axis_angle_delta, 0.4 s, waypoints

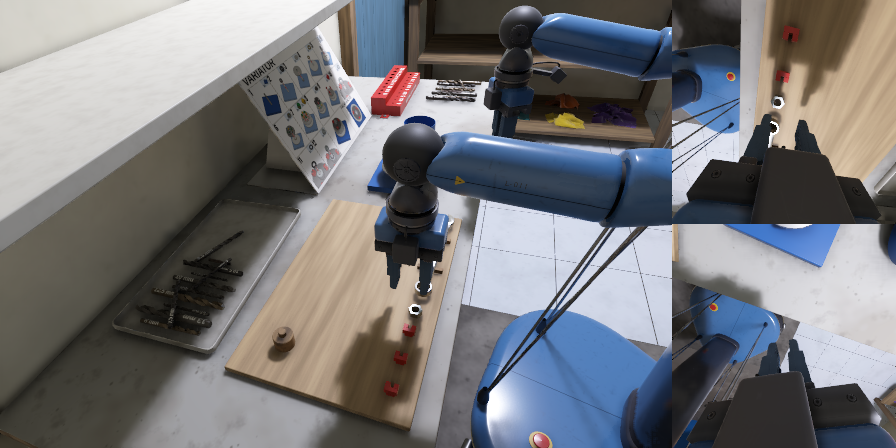R 342 -169 92, 0 0 -100, 68 -73 0, 16. L 349 276 61, 0 -1 -100, 98 22 0, 36. Base. Camera 164 693 544, 47 -62 -62, -84 -54 -9

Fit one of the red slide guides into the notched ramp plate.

right position: 0.0 0.0 0.0
left position: -2.6 5.6 -1.4; rotation: 0.31 0.17 -0.94 1.0
base: 0.0 0.0 0.0
